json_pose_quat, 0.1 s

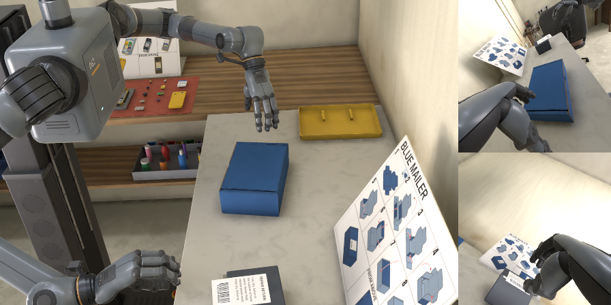R 324 -429 937, 79 25 -56, 56 8 82, 33, tips 17 22 124, 26 71 125, 6 71 125, -15 71 121. L 470 172 944, -10 2 -99, -42 90 6, 96, tips 17 13 122, 29 -106 123, 6 -107 124, -18 -107 121. Base. Camera 579 -1117 1686, -13 82 -55, 99 9 -10
{"right": {"position": [0.324, -0.429, 0.937], "rotation": [0.257, 0.554, 0.688, 0.392], "gripper": 0.033, "thumb": [0.017, 0.022, 0.124], "index": [0.026, 0.071, 0.125], "middle": [0.006, 0.071, 0.125], "ring": [-0.015, 0.071, 0.121]}, "left": {"position": [0.470, 0.172, 0.944], "rotation": [0.046, 0.218, -0.975, -0.019], "gripper": 0.096, "thumb": [0.017, 0.013, 0.122], "index": [0.029, -0.106, 0.123], "middle": [0.006, -0.107, 0.124], "ring": [-0.018, -0.107, 0.121]}, "base": [0.000, 0.000, 0.000]}

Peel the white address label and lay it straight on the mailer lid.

{"right": {"position": [0.330, -0.428, 0.929], "index": [0.026, 0.071, 0.124], "ring": [-0.014, 0.071, 0.121]}, "left": {"index": [0.029, -0.106, 0.124], "middle": [0.006, -0.106, 0.125]}}
